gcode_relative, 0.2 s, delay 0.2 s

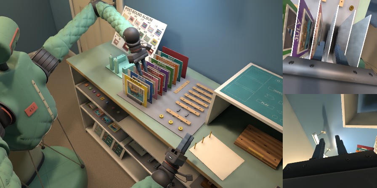R 901 -83 983, 42 71 57, 35 46 -82, 31. L 626 330 975, 36 -22 -91, -51 -86 0, 31. Base. Camera 822 -704 1758, -14 73 -67, 98 20 1

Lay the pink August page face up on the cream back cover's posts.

T1 G91 G1 X-0.3 Y0.0 Z0.3
T2 G91 G1 X-0.8 Y0.3 Z-0.1 A0.0 B0.0 C0.0 S0.5
